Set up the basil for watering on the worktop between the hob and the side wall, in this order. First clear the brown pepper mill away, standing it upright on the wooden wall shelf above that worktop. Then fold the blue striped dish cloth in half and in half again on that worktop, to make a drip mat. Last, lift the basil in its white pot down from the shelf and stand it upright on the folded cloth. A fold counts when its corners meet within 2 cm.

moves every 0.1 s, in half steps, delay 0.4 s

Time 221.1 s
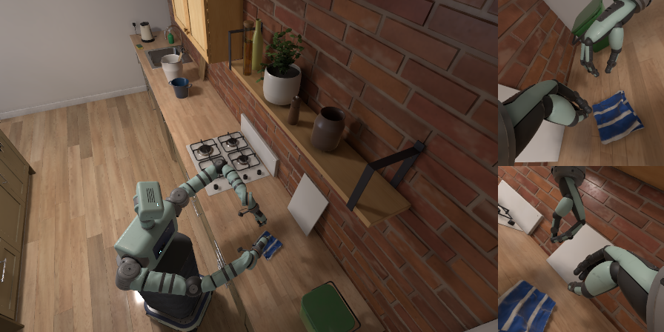C547 R532849433526583549558446560014t513526605i518553605m503553605e443834365 L527844457501600500411500545000t511460602i520459604m502458606e465801530

R494462498e495458519 L498462499500500500500e501470496
R494462498e493456519 L496462499e501468496
R495460496e494454521 L496460499e501468496
R494458498e494450521 L496456499e501466496
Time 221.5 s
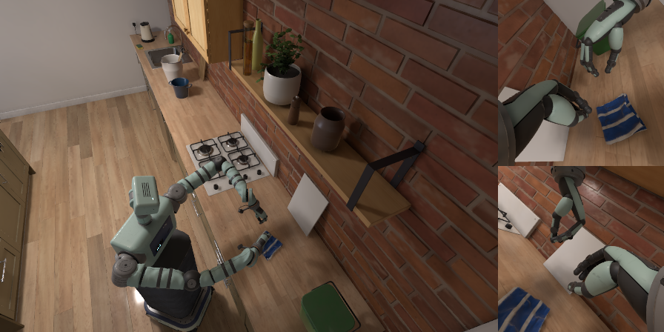C547 R532841433526583549558446560014t513526605i518553605m503553605e441825369 L527836457501600500411500545000t511460602i520459604m502458606e464793530

R496456500e497446520 L497456497e501462496
R496460499502500501500e498450518 L499460497e502466494
R494464498e496458516 L498466499e501472496
R495462496e496456516 L498464499e501472498
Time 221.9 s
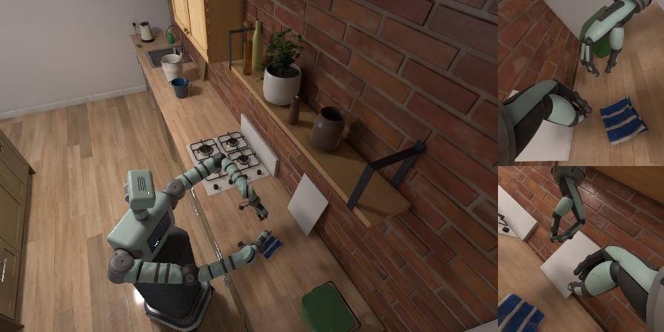C547 R532833433526583549558446560014t513526605i518553605m503553605e440816372 L527828457500600500411500545000t511460602i520459604m502458606e464786529

R494460498e496452516 L496460499e501468496
R494462500e497452514 L496460499e503468497
R494466498e497454514 L496466499e503472497
R494474498e497462514 L496474499e503478497
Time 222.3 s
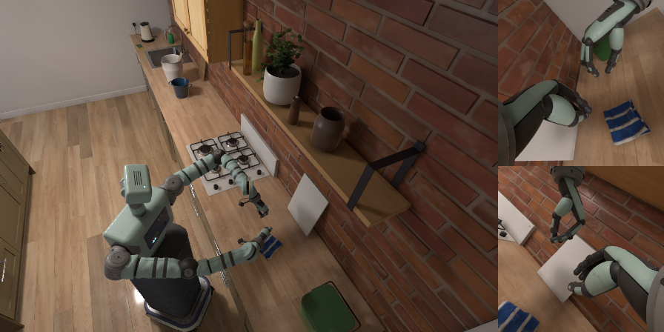C547 R533824433526583550558445560014t513526605i518553605m503553605e439804376 L527819457500600500411500545000t511460602i520459604m502458606e463777529

R494482498e498476510 L497482497e503488497
Re498488506 Le505500498
hold
hold
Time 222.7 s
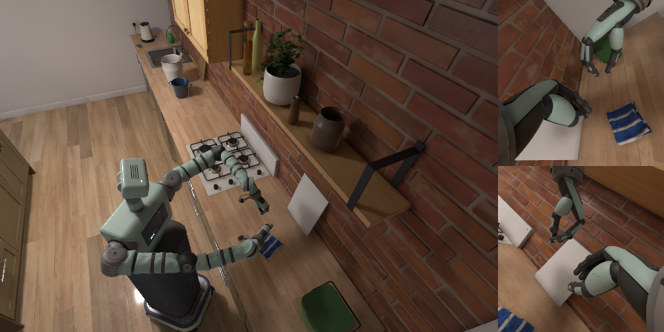C547 R533818433526583550559445560014t513526605i518553605m503553605e439796378 L527812457500600500411500545000t511460602i520459604m502458606e463771529

L496494499500500500500
hold
hold
Lt499502500e506520496
